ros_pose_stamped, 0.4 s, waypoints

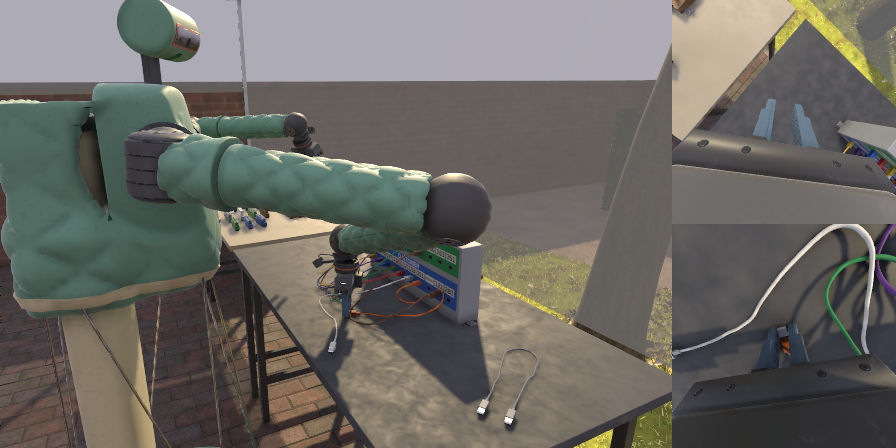R 497 -71 14, 0 0 -100, 46 89 0, 14. L 565 507 314, 40 29 -87, 59 -81 0, 24. Base. Camera 151 -1140 590, 28 92 -28, 96 -29 -2
right_pose: {position: {x: 0.4969, y: -0.0711, z: 0.0138}, orientation: {x: -0.239, y: -0.971, z: 0.000, w: 0.002}}
right_gripper: {position: 0.0137}
left_pose: {position: {x: 0.5646, y: 0.5065, z: 0.3141}, orientation: {x: -0.919, y: -0.299, z: -0.243, w: 0.080}}
left_gripper: {position: 0.0238}
base: {forward: 0.0000, left: 0.0000, turn_left: 0.000}

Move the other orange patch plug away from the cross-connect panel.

right_pose: {position: {x: 0.4884, y: -0.0671, z: 0.0157}, orientation: {x: -0.235, y: -0.972, z: 0.000, w: 0.001}}
right_gripper: {position: 0.0000}
left_pose: {position: {x: 0.5646, y: 0.5069, z: 0.3141}, orientation: {x: -0.919, y: -0.299, z: -0.243, w: 0.079}}
